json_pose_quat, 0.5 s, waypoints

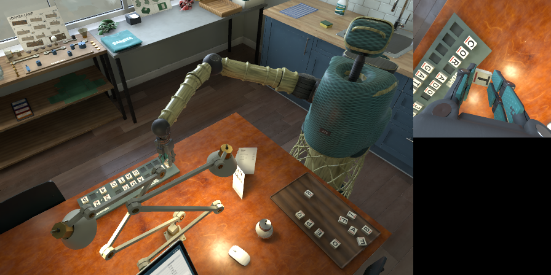R 837 -534 163, -1 1 -100, -27 96 1, 35. Base. Camera 1390 313 1301, -50 -50 -71, -68 73 -3
{"arm": {"position": [0.837, -0.534, 0.163], "rotation": [0.006, 0.138, -0.990, -0.004], "gripper": 0.035}, "base": [0.000, 0.000, 0.000]}

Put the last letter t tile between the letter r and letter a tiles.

{"arm": {"position": [0.908, -0.615, 0.095], "rotation": [-0.001, -0.014, -1.000, 0.002], "gripper": 0.022}}
